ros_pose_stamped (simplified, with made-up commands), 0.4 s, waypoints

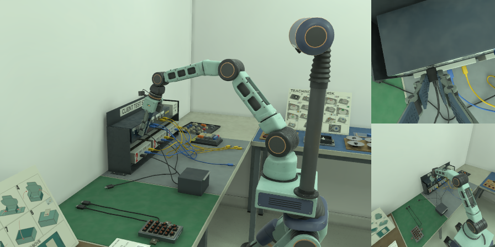R 700 -122 1003, 34 0 -94, 0 -100 0, 20. Base. Camera -61 1463 1536, 31 -91 -27, -94 -33 2
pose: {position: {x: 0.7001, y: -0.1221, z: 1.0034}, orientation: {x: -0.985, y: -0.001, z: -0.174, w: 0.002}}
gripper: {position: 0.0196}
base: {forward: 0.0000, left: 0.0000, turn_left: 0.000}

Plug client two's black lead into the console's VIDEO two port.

pose: {position: {x: 0.7109, y: -0.1217, z: 1.0038}, orientation: {x: -0.981, y: -0.002, z: -0.192, w: 0.002}}
gripper: {position: 0.0000}
base: {forward: 0.0002, left: 0.0000, turn_left: 0.000}
